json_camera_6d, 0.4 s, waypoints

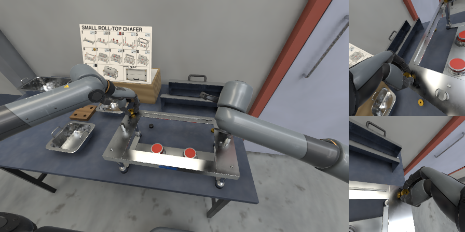R 211 16 560, 1 69 73, 62 -57 54, 16, tips 16 30 124, 25 62 125, 6 63 125, -14 43 56. L -191 -22 604, -2 71 71, -69 50 -52, 14, tips 21 -33 122, 25 -62 124, 6 -65 124, -14 -43 56. Base. Camera 603, 0 -70 -71
{"right": {"position": [0.211, 0.016, 0.560], "rotation": [-0.785, -0.446, 0.431, 0.620, -0.573, 0.536], "gripper": 0.016, "thumb": [0.016, 0.030, 0.124], "index": [0.025, 0.062, 0.125], "middle": [0.006, 0.063, 0.125], "ring": [-0.014, 0.043, 0.056]}, "left": {"position": [-0.191, -0.022, 0.604], "rotation": [0.722, 0.499, -0.479, -0.692, 0.501, -0.520], "gripper": 0.014, "thumb": [0.021, -0.033, 0.122], "index": [0.025, -0.062, 0.124], "middle": [0.006, -0.065, 0.124], "ring": [-0.014, -0.043, 0.056]}, "base": [0.000, 0.000, 0.000]}

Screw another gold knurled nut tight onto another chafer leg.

{"right": {"position": [0.211, 0.016, 0.561], "rotation": [-0.783, -0.446, 0.433, 0.622, -0.571, 0.537], "gripper": 0.001, "thumb": [0.020, 0.053, 0.116], "index": [0.024, 0.050, 0.121], "middle": [0.006, 0.049, 0.118], "ring": [-0.013, 0.043, 0.056]}, "left": {"position": [-0.191, -0.020, 0.607], "rotation": [0.357, 0.668, -0.653, -0.934, 0.239, -0.266], "gripper": 0.000, "thumb": [0.018, -0.056, 0.113], "index": [0.024, -0.052, 0.120], "middle": [0.006, -0.052, 0.119], "ring": [-0.013, -0.043, 0.056]}, "base": [0.000, 0.000, 0.000]}
